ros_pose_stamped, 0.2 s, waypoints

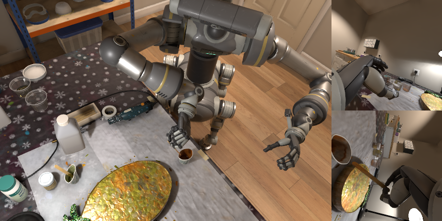R 722 -113 155, 54 -67 -50, 83 54 17, 1, tips 15 29 91, 15 47 92, 5 38 53, -8 35 48, -18 34 43. L 719 232 185, 48 -83 -28, -81 -30 -50, 61, tips 13 -2 104, 18 -76 105, 3 -76 105, -10 -77 102, -23 -77 91. Camera 1160 -111 911, -61 -4 -79, -15 99 7
right_pose: {position: {x: 0.7218, y: -0.1132, z: 0.1547}, orientation: {x: 0.451, y: 0.740, z: -0.169, w: 0.470}}
right_gripper: {position: 0.0010}
right_thumb: {thumb_x: 0.0147, thumb_y: 0.0288, thumb_z: 0.0906}
right_index: {index_x: 0.0155, index_y: 0.0470, index_z: 0.0915}
right_middle: {middle_x: 0.0055, middle_y: 0.0377, middle_z: 0.0526}
right_ring: {ring_x: -0.0082, ring_y: 0.0346, ring_z: 0.0477}
right_little: {little_x: -0.0181, little_y: 0.0342, little_z: 0.0431}
left_pose: {position: {x: 0.7188, y: 0.2319, z: 0.1846}, orientation: {x: 0.559, y: -0.572, z: 0.582, w: 0.145}}
left_gripper: {position: 0.0613}
left_thumb: {thumb_x: 0.0126, thumb_y: -0.0023, thumb_z: 0.1042}
left_index: {index_x: 0.0178, index_y: -0.0763, index_z: 0.1053}
left_middle: {middle_x: 0.0035, middle_y: -0.0761, middle_z: 0.1052}
left_ring: {ring_x: -0.0105, ring_y: -0.0767, ring_z: 0.1021}
left_little: {little_x: -0.0228, little_y: -0.0772, little_z: 0.0909}

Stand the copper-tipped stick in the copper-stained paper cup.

right_pose: {position: {x: 0.7259, y: -0.0875, z: 0.1633}, orientation: {x: 0.344, y: 0.782, z: -0.175, w: 0.490}}
right_gripper: {position: 0.0003}
right_thumb: {thumb_x: 0.0156, thumb_y: 0.0358, thumb_z: 0.0873}
right_index: {index_x: 0.0165, index_y: 0.0412, index_z: 0.0884}
right_middle: {middle_x: 0.0055, middle_y: 0.0373, middle_z: 0.0532}
right_ring: {ring_x: -0.0083, ring_y: 0.0348, ring_z: 0.0475}
right_little: {little_x: -0.0179, little_y: 0.0342, little_z: 0.0431}
left_pose: {position: {x: 0.7193, y: 0.2317, z: 0.1839}, orientation: {x: 0.559, y: -0.572, z: 0.582, w: 0.145}}
left_gripper: {position: 0.0617}
left_thumb: {thumb_x: 0.0126, thumb_y: -0.0025, thumb_z: 0.1042}
left_index: {index_x: 0.0178, index_y: -0.0765, index_z: 0.1053}
left_middle: {middle_x: 0.0035, middle_y: -0.0763, middle_z: 0.1052}
left_ring: {ring_x: -0.0104, ring_y: -0.0769, ring_z: 0.1021}
left_little: {little_x: -0.0231, little_y: -0.0784, little_z: 0.0905}
